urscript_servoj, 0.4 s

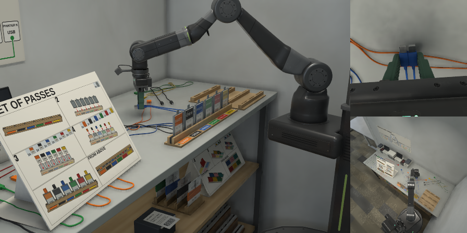R joints -49 61 48 0 71 -9, 553 471 942, 0 0 -100, 85 -53 0, 31. Torso joints 493. Base. Camera -723 1481 1413, 69 -65 -31, -69 -73 0
servoj([-0.8575, 1.0562, 0.8374, 0.0006, 1.2394, -0.1572])
rq_move(183)
set_torso([0.493])
set_base([0.000, 0.000, 0.0000])

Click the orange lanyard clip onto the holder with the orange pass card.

servoj([-0.8825, 0.9335, 1.1018, 0.0019, 1.1066, -0.3060])
rq_move(194)
